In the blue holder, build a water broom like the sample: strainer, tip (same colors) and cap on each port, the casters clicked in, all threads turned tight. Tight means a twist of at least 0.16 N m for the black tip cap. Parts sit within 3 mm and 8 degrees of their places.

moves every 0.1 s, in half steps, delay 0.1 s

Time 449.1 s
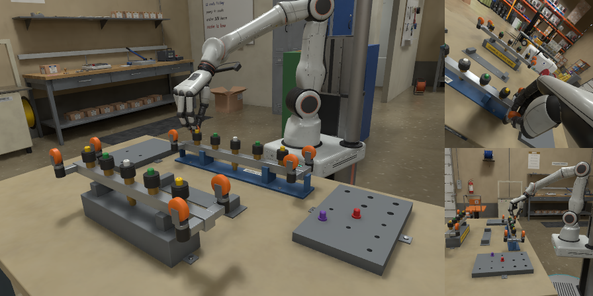C519 R472573517495600494438492422009t520551676i534580677m509581677r485561579l469559572e588478569

R498488499
R500488500500500500500
R502492501
hold
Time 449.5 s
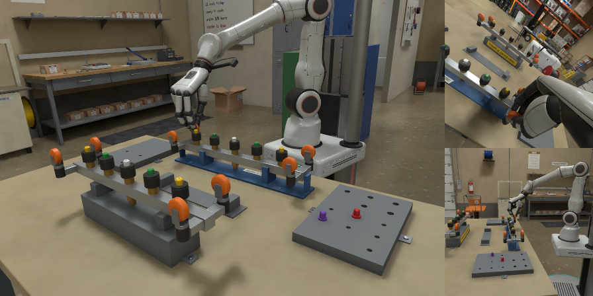C519 R472571516498600498438497421009t521551676i534580677m509581678r485561579l469559572e586478569

hold
R502502501t503524492i497489496m499488495
R502504501t501508498i499496499m500496499
R502504501t500499500i500501500m500501500
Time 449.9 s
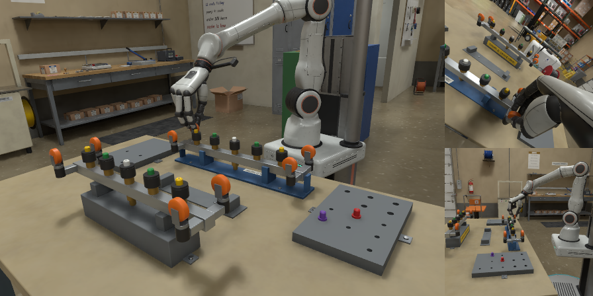C519 R472572517498600498438497421009t520550676i534580678m509582678r485561579l469559572e586478569

Rt500499500
Rt500499499i500502499m500502499
Rt500499500i500502500m500502500
Rt501495500i500506500m500506500r500499502l500499502
